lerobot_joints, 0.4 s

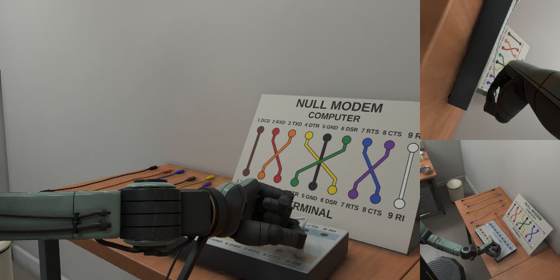R joints 100 5 86 71 -40 -153, 97 -644 83, -15 -95 -27, 98 -17 4, 0, tips 22 49 129, 25 63 131, 8 52 79, -13 50 71. Torso joints 695. Base. Camera -465 -399 326, 97 -17 -17, -17 -99 0
{"j1.pos": 99.6, "j2.pos": 5.3, "j3.pos": 85.9, "j4.pos": 71.0, "j5.pos": -39.9, "j6.pos": -152.7, "grip.pos": 0, "thumb_x.pos": 22.3, "thumb_y.pos": 48.6, "thumb_z.pos": 129.1, "index_x.pos": 25.0, "index_y.pos": 63.3, "index_z.pos": 131.2, "middle_x.pos": 8.3, "middle_y.pos": 51.7, "middle_z.pos": 79.0, "ring_x.pos": -13.3, "ring_y.pos": 49.8, "ring_z.pos": 70.6, "t1.pos": 694.7, "forward.pos": 0.0, "left.pos": 0.0, "turn_left.pos": 0.0}

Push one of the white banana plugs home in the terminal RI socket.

{"j1.pos": 99.7, "j2.pos": 4.7, "j3.pos": 87.7, "j4.pos": 69.3, "j5.pos": -40.4, "j6.pos": -150.7, "grip.pos": 0, "thumb_x.pos": 22.2, "thumb_y.pos": 45.1, "thumb_z.pos": 128.4, "index_x.pos": 24.4, "index_y.pos": 67.8, "index_z.pos": 130.4, "middle_x.pos": 8.3, "middle_y.pos": 51.7, "middle_z.pos": 87.2, "ring_x.pos": -13.3, "ring_y.pos": 48.7, "ring_z.pos": 79.7, "t1.pos": 694.4, "forward.pos": 0.0, "left.pos": 0.0, "turn_left.pos": 0.0}
